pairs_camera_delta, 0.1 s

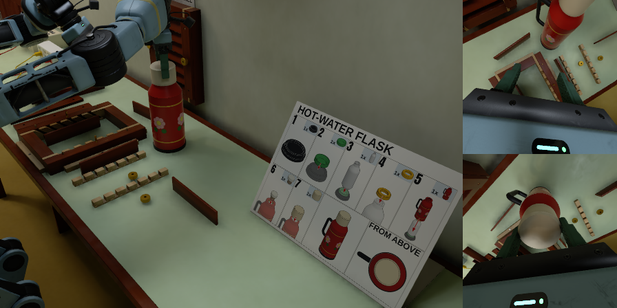R -196 -244 1264, 0 84 55, 30 52 -80, 71. L -384 -277 1301, 51 72 47, 1 54 -84, 70. Base. Camera 740, 0 -84 -54

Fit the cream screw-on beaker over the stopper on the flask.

R: position x=+1 y=+4 z=+3 rotation rx=+0.1 ry=+22.8 rz=+15.4 grip=-15 | L: position x=+1 y=+0 z=+0 | base forward=+0 left=+0 turn_left=+0.0
